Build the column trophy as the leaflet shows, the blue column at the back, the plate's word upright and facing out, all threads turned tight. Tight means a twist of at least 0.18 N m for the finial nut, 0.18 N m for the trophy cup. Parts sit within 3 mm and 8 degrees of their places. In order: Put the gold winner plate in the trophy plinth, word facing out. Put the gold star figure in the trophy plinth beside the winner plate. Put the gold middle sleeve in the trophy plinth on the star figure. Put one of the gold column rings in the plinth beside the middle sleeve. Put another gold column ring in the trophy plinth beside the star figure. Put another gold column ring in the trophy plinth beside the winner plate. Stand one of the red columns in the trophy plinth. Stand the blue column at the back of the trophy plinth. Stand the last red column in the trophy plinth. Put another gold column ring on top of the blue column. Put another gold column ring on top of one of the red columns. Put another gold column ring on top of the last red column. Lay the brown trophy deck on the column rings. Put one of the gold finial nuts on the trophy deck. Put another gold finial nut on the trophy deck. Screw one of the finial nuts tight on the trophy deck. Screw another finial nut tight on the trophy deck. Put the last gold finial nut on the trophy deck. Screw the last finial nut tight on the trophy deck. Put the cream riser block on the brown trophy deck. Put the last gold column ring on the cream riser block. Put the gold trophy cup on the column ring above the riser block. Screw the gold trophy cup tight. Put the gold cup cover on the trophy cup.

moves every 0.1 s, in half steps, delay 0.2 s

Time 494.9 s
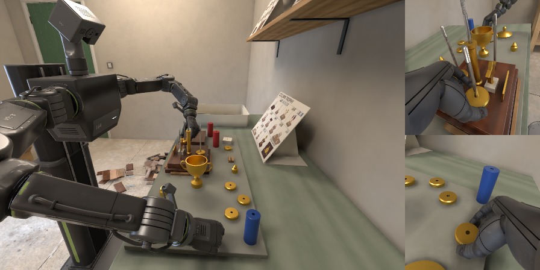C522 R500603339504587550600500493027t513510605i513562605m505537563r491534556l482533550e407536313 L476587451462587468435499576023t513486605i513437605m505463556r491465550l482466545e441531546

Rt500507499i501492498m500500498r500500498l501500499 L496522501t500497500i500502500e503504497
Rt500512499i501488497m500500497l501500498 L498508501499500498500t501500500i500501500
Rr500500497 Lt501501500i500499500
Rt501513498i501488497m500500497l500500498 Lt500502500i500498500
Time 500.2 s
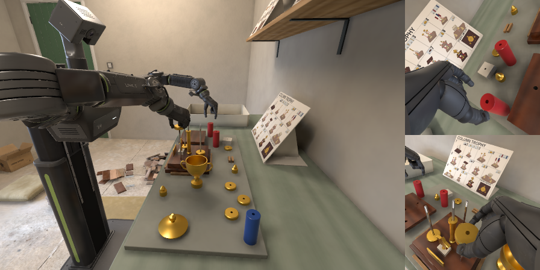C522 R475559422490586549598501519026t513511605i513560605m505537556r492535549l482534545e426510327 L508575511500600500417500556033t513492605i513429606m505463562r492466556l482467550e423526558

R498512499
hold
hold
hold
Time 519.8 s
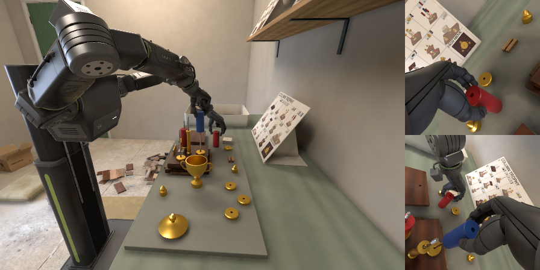C522 R494551435502600501575498566027t514519605i520558605m506558605r492536547l482535543e439494354 L514587476500600500406500533035t513484604i520437606m505438605r491466555l482467550e446516537

R496598499 Lt500501500i500507500m500505500
R496588499e522532513 Lt500497499i499503499m500501499
R496572499 Lt501488498i499504499m500503499r500500498l500500499
R496548499 Lt501480496i499506498m500505498l500500498
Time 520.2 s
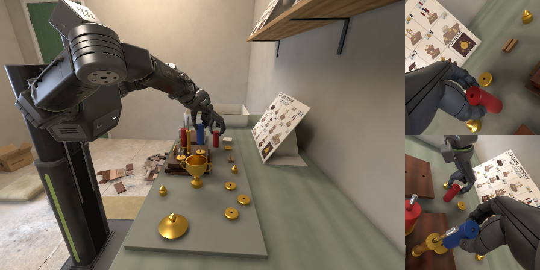C522 R494567435502600501575498566027t513519605i520558605m505558605r492536547l482535543e443499356 L514587476500600500406500533029t513485605i520443606m505442605r491466555l482467550e446516537

R496530499t501514496i499493498m500493497 Lt501481496i499508498m500507498r500500497
Rt500505499i500498499m500498499 Lt501481495i499511497m500509497l501500498
Rt500499500i500501500m500501500 Lm500510497r500500498l501500498
R498500499500502500500t500499500i500501500 Lr500500498
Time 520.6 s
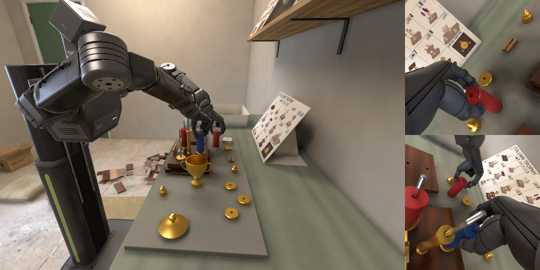C522 R494574435502600501575498566027t513519604i520559605m505559605r492536547l482535543e445501357 L514587476500600500406500533027t513481604i520442606m505441605r491466553l482467548e446517538

Rt500498500i500501500m500501500 Lr500500498l500500498
Rt500498500i500502500m500502500
Rt500495500i500506500m500505500r500499501l500500501 Lt502481495r500500498l500500498
Rt500493500i499508500m500509500r500498503l501498502
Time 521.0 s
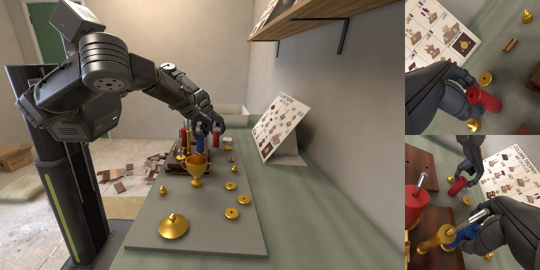C522 R494574435502600500576498565032t513517605i521561605m505561605r492536547l482535543e445502357 L514587476500600500406500533026t512481604i521443606m505442605r492466551l482467546e446517538

Rm500506500r500499505l500498504
Rl500499503 Lt503481495r500499498l500499499
R498498499r500500502 L498496499
R498488499r500500502l500500501 L498486499
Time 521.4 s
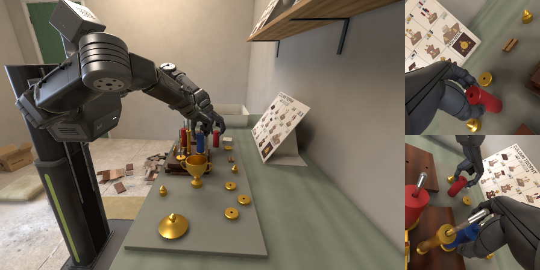C522 R494574435502600500576498565046t513511605i520568605m505568605r492534551l482533546e445502357 L514587476500600500406500533027t512481604i521443606m505442605r492466549l482467544e446517537

R499476496t500498500i500502500m500502500l500500501 L496470495
R506468490t500495500i500505500m500506500r500500502l500500501 L491442482
R515470479t500495500r500500502l500500501 L485416467
R532484458l500500501 L480390452
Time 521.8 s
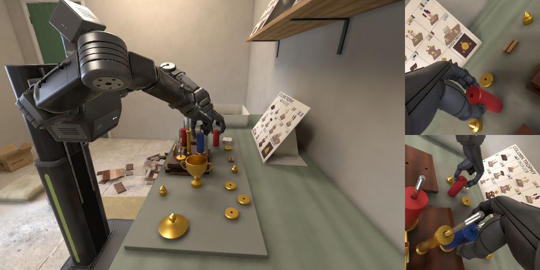C522 R494571435502600501576498565051t513508605i520571605m505571605r492534553l482533547e444501356 L514584475500600500405500533027t514482605i521443606m505442605r492465548l482466543e445515538

R548502435r500500502l501500502 L475378439e499442473
R565520413499500502500r500500501 L471370431e499434467
R575534398 L467368426500502500500e498432461
R579546389 L462370423500506500500
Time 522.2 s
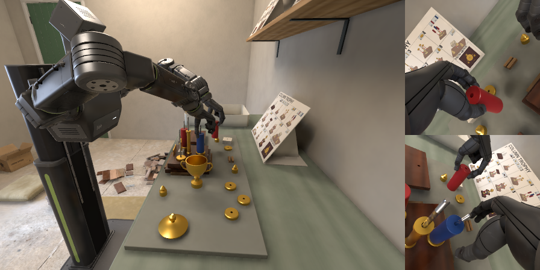C522 R501570427502600500576499565057t513505605i520574605m505574605r492534556l482533549e443503352 L511566467500600500405500533026t514482605i521443606m505442605r492465548l482466543e445507535

R578552385 L458372422500510500500
R571558383500498500500 L451378420500516500500
R562562381e500570469 L443384416501518502500
R549566385e498570471 L432400413501520502500
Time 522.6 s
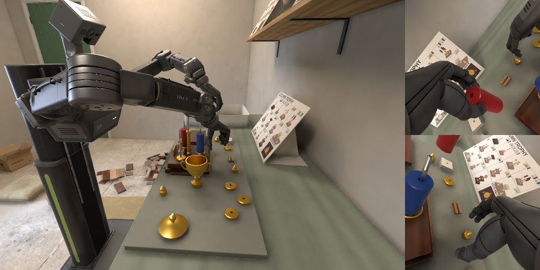C522 R512577413500600500576500565057t513505605i520574605m505574605r492534556l482533550e443511347 L506549457501600500406500535026t514482605i521443606m505442605r492465548l482466543e444500531

R537564392e493560473 L422418412500520500500
R522554415 L406444408500520500500
R510538439 L395466407500520500500e495460452
R502522464498502501500 L391488408500520500500e496464449
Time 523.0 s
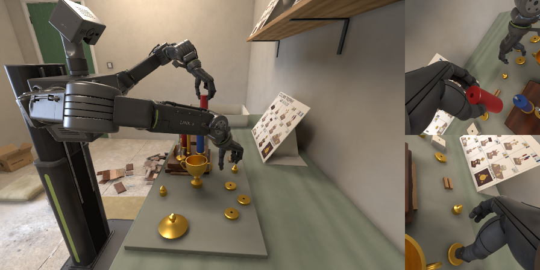C522 R520587395500600500575500566057t513505605i520574605m505574605r492534556l482533550e443521342 L497534444500600501411500545026t514482605i521443606m505442605r492465548l482466543e443492524

R500510484 L394504411499518502500e500468448
L411524425499514502500
L432538442499510502500
L457544464
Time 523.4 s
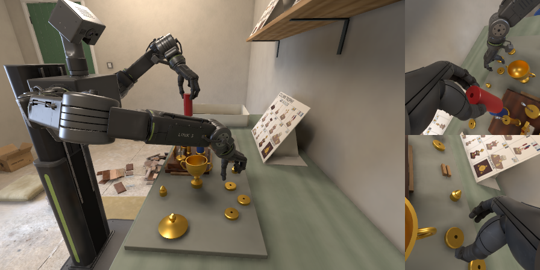C522 R521591389500600500575500566057t513505605i520574605m505574605r492534556l482533550e441526339 L481532429501600501416500554026t514482605i521443606m505442605r492465548l482466543e443486516

L474542480
L486530494
hold
L496506501
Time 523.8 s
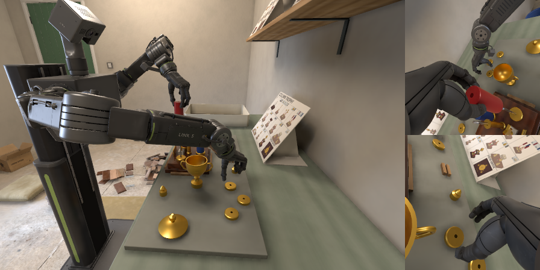C522 R521591389500600500576501565057t513505605i520574605m505574605r492534556l482533550e442526339 L474538423500600501417500556026t514482605i521443606m505442605r492465548l482466543e444484511

hold
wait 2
Lt500481495r500499499l500499499
R499498502
R497498505 L499500504
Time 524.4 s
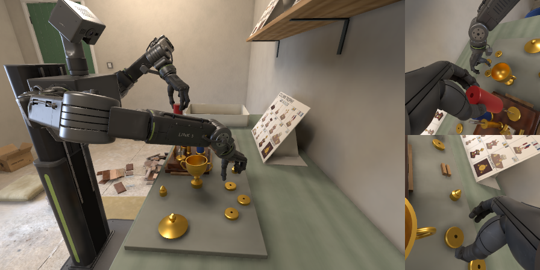C522 R521591389500600500576501565057t513505605i520574605m505574605r492534556l482533550e442525339 L474540423500600500417500556026t514482605i521443606m505442605r492465548l482466543e445485511

hold
hold
hold
hold
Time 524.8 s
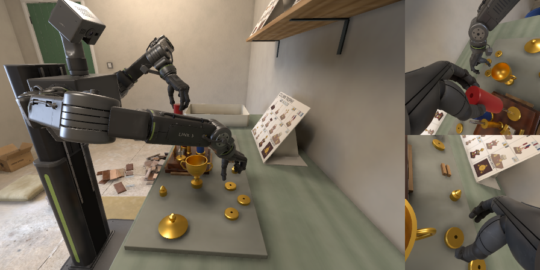C522 R521591389500600500576501565057t513505605i520574605m505574605r492534556l482533550e442525340 L474540423500600500417500556026t512482605i521443605m505442605r492465547l482465542e445485511

L496506501503500495500
L496514499505498495500
L496516499t503481495i498509498r500499500
L496516499
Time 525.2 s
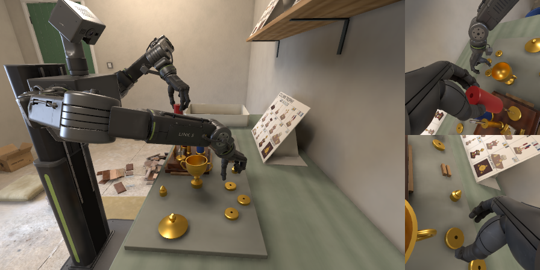C522 R521591390500600500576501565057t513505605i520574605m505574605r492534556l482533550e442525340 L474540423500600501417500556026t512482605i521443605m505442605r492465547l482465542e445485511

L498512501501500498500
L499512502
L499512502
L497510503
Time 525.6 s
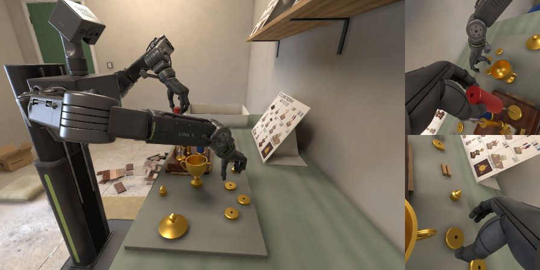C522 R521591390500600500576501565057t513505605i520574605m505574605r492534556l482533550e442525340 L474543423502600503417500556027t514482605i520442606m505442605r492464547l482465542e445485509

L496508501
hold
hold
L499500502
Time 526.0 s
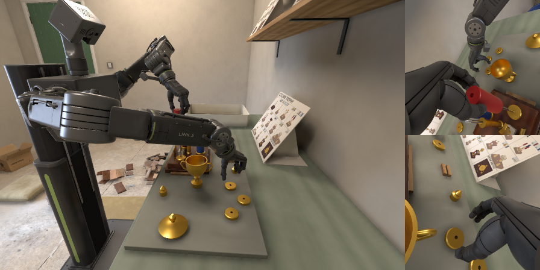C522 R521591390500600500576501565057t513505605i520574605m505574605r492534556l482533550e442525340 L474545423503600503417501556027t514482605i520442606m505442605r492464547l482465542e446485509

hold
L499498502
R499500502 Lt500482495m499509497
R499510502 L498504501
R501522502501500498500 L499510502
R501538502 L499514502t501483496i499509498m500508497e501502498
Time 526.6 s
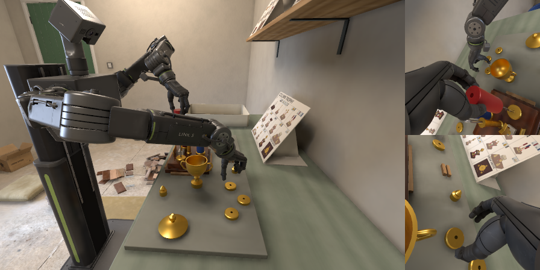C522 R521591390500600500576501565057t513505605i520574605m505574605r492534556l482533550e442525340 L474545423503600503417501556027t514482605i520442606m505442605r492464547l482465542e446486509

R498550501 L499514502
R498552501 L498514501t501484496
R498546501t500502500i500498500m500497500 L498514501
R499534502t500505500i500496500m500495500 L498524501
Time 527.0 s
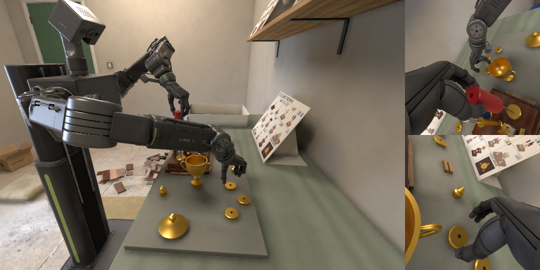C522 R521596390500600500576500566057t513505605i520574605m505574605r492534556l482533550e442528340 L474547423503600503417501556027t513481605i520442606m505442605r492464547l482465542e446486509

R497522503i500496500m500495500 L499538502
R498512501t500504500i500495500m500495500 L499568502
Rt500504500i500495500m500495500 L499594502
Rt500504500i500495500m500495500 L498600501e532542481
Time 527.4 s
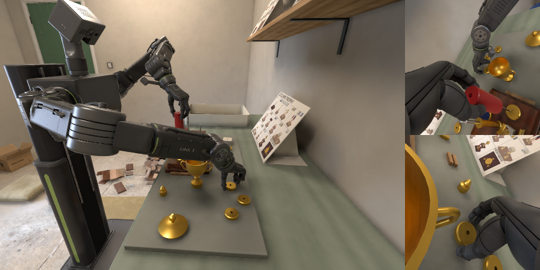C522 R521602390501600500576499566050t513508605i520570605m505570605r492534556l482533550e443532341 L474549423503600503417501556026t513482604i520443606m505442605r492464547l482465542e447487508

Rt500504500i500495500m500495500 L497598503e532544481
R497498503t500504500i500495500m500495500 L497588503e530544481
Rt500501500i500495500m500495500 L499572502e525538485
Ri500499500m501500500 L499550502e518528491
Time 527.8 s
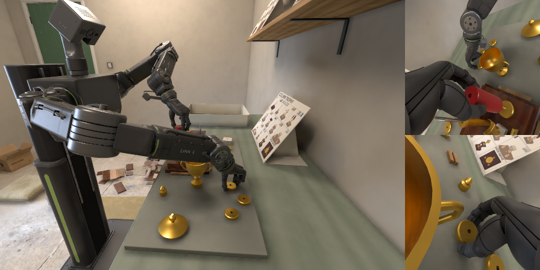C522 R521603389501600500576499565040t513512605i520564605m505564605r492534556l482533550e443533341 L474564423503600503417500556026t514482604i520443606m505442605r492464547l482465542e451493506

Rt500507499i500497499m500498499r500500499 L499530504t500487497i499506498m500505498e511518495
Rt501514498i499495499m500496499r500500497l500500498 Lt500496499i500502499m500502499
Rt501517497i499493498m500494498 Lt500501500i500499500m500499500
Rm500494498 L499502502t500501500i500499500m500499500
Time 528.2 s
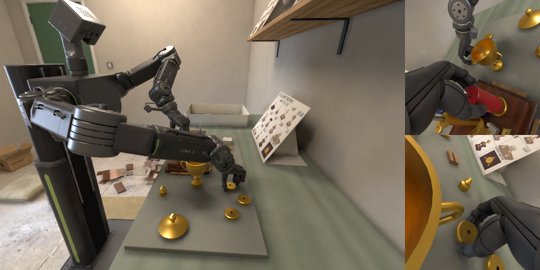C522 R521603390501600500576499565038t512512605i520563606m505562605r492534555l482533550e443532341 L474573423502600503417500556027t514482604i520443606m505442605r492464547l482465542e454497504

Rt501516497i499491498m500492498r500500498l500500498 Lt499502500i500498500m500498500
Ri499491499r500500498 Lt499502500i500498500m500498500
Rt502516497r500500498l501500498 Lt499505500i499494500m500495500r500501501l500501501
Lt499507500i499490500m500492500
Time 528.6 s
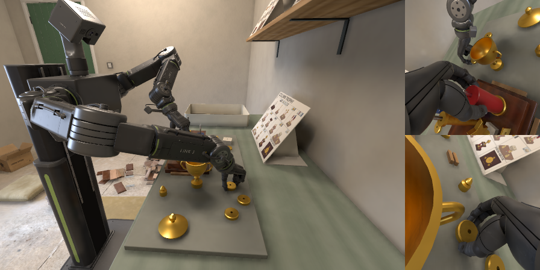C522 R521603390501600500576499565036t512514604i520563605m505562605r492534552l482533547e443533341 L474574423503600503417501556031t514484605i521441606m505440605r492464547l482465542e455498504

Rr500500498l500501498 Lt499504500i499492500r500502505l500502504
Lr500501503
L499496502i500500499r500501506l501501505
Rt501515497m500493498r499501498l500501499 L499484502
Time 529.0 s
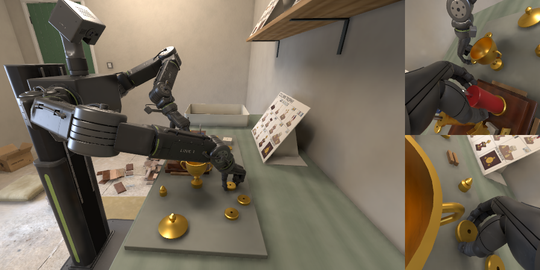C522 R521603390501600500576499565036t513514604i520562605m505561605r492534550l482534545e443532341 L474574423503600503417501556046t513490605i520431606m505432605r492466550l481467545e455498504

R498496501t501514497 L499466502l501500503
R497486503t501514498i499492499l500501499 L499438504r500500502
R495474505m500494499r500501499 L503414510t500503500i500497500m500497500l500500501e470458525
R491450519t501513498 L510404520t500506500i500494500m500494500e465458537
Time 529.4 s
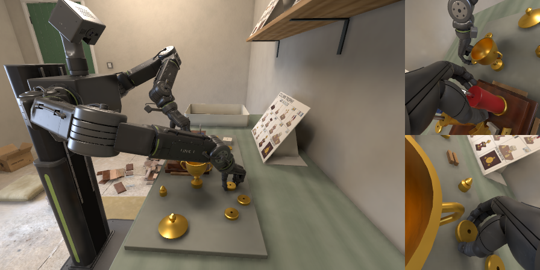C522 R521603390501600500576499565036t513514604i520562605m505561605r491535548l482535544e443532341 L474573423503600503417501556045t513490605i520432605m505432605r492466554l482467549e454497504

R487428535 L519408530t500505500e465466545
R480408553e503438510 L531432545498502501500e472484556
R474396570e502426516 L546458560
R466390578 L568484579498500501500
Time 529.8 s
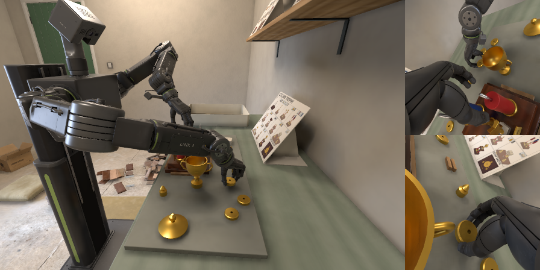C522 R520595392501600500576499565036t513514604i520562606m505561606r492535547l482535543e443526341 L476558426503600503417501556056t512495605i520426605m505426605r492466556l482467550e448490511

R459390584 L586504592
R451392584 L600520597499498502500
R444394584e492426523 L609532592
R437400586e491426527 L611550585
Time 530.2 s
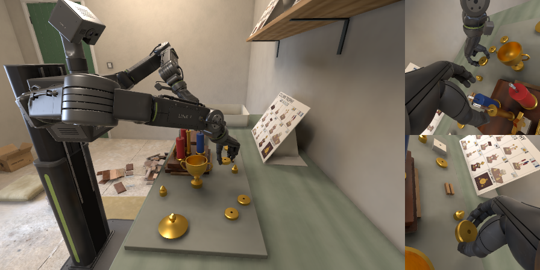C522 R516581402501600500576499565036t513514604i520562606m505561606r492535547l482535543e442517342 L485555435502600502417501556056t512495605i520426605m505426605r492466556l482467550e446492520

R431406590e490428532 L609566580498500501500
R429418595e494432539 L603582573
R428430599e496438547 L600592570
R434446597e500444552 L597598566
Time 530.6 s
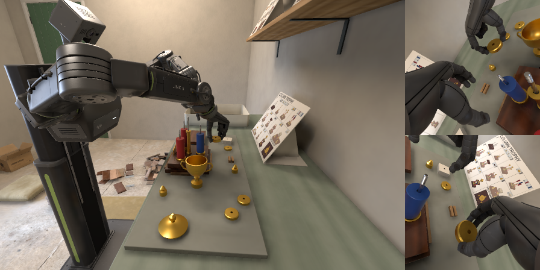C522 R508566416501600500576499565036t513514604i520562606m505561606r492535547l482535543e441505346 L501561449500600501417500556057t512495605i520426605m505426605r492466556l482467550e447501527

R441462587 L592602564
R456480566 L586600557
R471494543 L577594551
L561576539e523554479
